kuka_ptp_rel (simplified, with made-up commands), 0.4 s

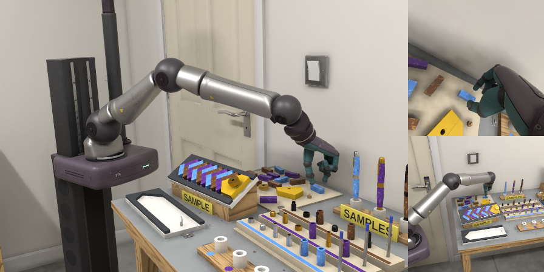R joints -5 60 10 45 25 55 -64, 737 209 904, 0 0 -100, 48 88 0, 14, tips 15 26 125, 15 66 125, 6 44 74, -10 40 66, -22 39 60. Torso joints 610. Base. Camera 1246 -856 1295, -64 74 -22, 76 65 -4

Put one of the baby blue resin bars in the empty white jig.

PTP_REL {A1 0.29, A2 0.46, A3 0.61, A4 2.08, A5 0.08, A6 -2.35, A7 -1.84}
GRIP(2.9)
SET_thumb({thumb_x -0.6, thumb_y 8.7, thumb_z 0.1})
SET_index({index_x 0.3, index_y -7.4, index_z 0.1})
